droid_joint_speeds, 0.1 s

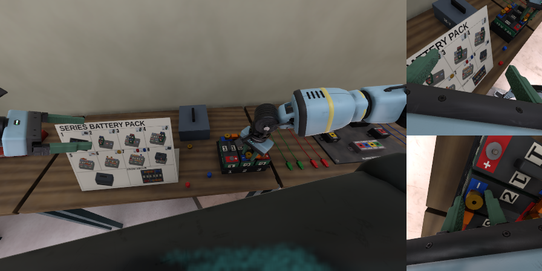R joints 115 55 -123 119 -97 66 -55, 391 -277 125, 1 0 -100, 88 47 1, 33. L joints 48 68 -20 118 -74 64 -29, 446 258 334, 36 -74 -57, -90 -43 0, 110. Torso joints 493. Base. Camera 122 -17 614, 64 -14 -75, -22 -98 0

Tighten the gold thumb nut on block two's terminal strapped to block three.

[-0.10, 0.06, 0.14, 0.00, -0.04, 0.05, 1.56, 0.83, 0.00, 0.00, 0.00, 0.00, 0.00, 0.00, 0.00, 0.00, 0.000, 0.000, 0.000, 0.00]
